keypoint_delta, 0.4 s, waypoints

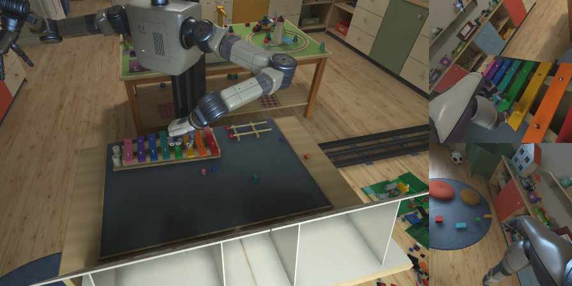R -736 468 938, 0 100 0, -48 0 -88, 96, tips 15 -12 123, 21 106 124, 4 106 125, -13 107 122, -28 104 102. L -114 627 698, -7 100 1, 96 8 -28, 13, tips 15 -27 124, 15 -66 125, 6 -44 74, -10 -40 66, -21 -39 60. Base. Camera 720, 0 66 75, 100 0 0

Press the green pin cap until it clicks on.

R501500497499500500499501500 L500509499509500499501501501t500500500i500499501m500500499r500500500l500500499 B500500500
